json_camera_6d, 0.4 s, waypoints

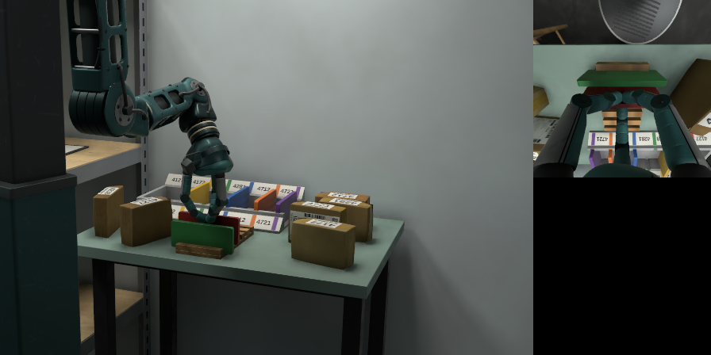R -119 79 1408, -3 98 22, -65 -18 73, 5, tips 0 -8 149, 7 4 149, -14 8 152. Base. Camera 455, 2 -98 -22
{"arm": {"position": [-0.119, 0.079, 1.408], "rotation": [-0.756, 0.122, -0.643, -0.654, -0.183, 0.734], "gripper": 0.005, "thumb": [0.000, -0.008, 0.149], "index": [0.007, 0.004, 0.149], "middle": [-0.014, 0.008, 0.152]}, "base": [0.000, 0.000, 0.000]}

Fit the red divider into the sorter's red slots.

{"arm": {"position": [-0.114, 0.030, 1.443], "rotation": [-0.614, 0.165, -0.772, -0.789, -0.154, 0.594], "gripper": 0.000, "thumb": [0.000, 0.001, 0.144], "index": [-0.005, -0.003, 0.140], "middle": [0.006, -0.004, 0.139]}, "base": [0.000, 0.000, 0.000]}
